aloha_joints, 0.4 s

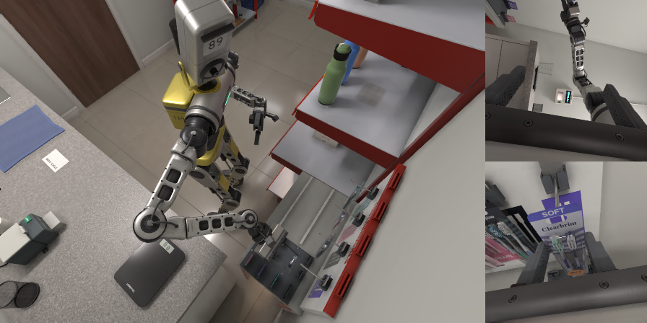R joints 77 99 -101 123 5 -47 -85, 440 -496 1006, 82 -38 -44, -42 -91 0, 50. L joints -26 27 -16 130 -70 55 2, 224 12 989, 9 -99 12, -1 12 99, 110. Torso joints 448. Base. Camera 346 -629 1843, -15 49 -86, 97 22 -5
[-0.449, 0.475, -0.286, 2.268, -1.214, 0.965, 0.042, 1.00, 1.339, 1.730, -1.755, 2.155, 0.088, -0.819, -1.488, 0.46, 0.448, 0.000, 0.000, 0.000]

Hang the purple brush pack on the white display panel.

[-0.448, 0.475, -0.287, 2.267, -1.214, 0.965, 0.043, 1.00, 1.336, 1.694, -1.751, 2.095, 0.086, -0.792, -1.475, 0.44, 0.448, 0.000, 0.000, 0.000]
